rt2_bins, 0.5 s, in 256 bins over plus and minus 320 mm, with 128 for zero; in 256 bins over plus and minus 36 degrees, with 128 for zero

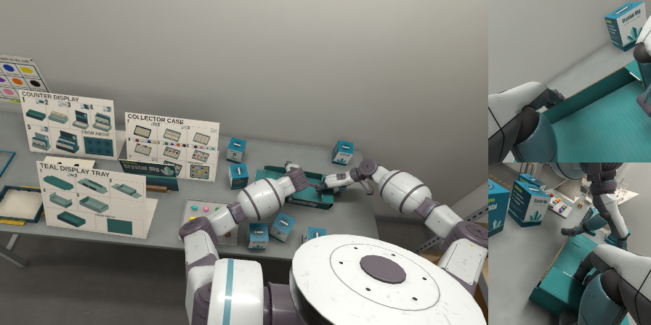R 656 -245 35, -4 7 -100, 8 99 7, 19, tips 25 28 137, 28 78 136, 8 57 81. L 694 -66 40, 2 -1 -100, -100 0 -2, 119, tips 17 45 129, 33 -153 142, 6 -152 150. Base. Camera -90 224 1269, 58 -4 -81, 6 -99 9

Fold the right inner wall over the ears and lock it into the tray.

0 128 132 129 130 128 129 169 127 122 132 125 139 130 128 127 133 128 128 128 128 128 128 0 128 128 128 128 128 128 128 128 128 128 128 128
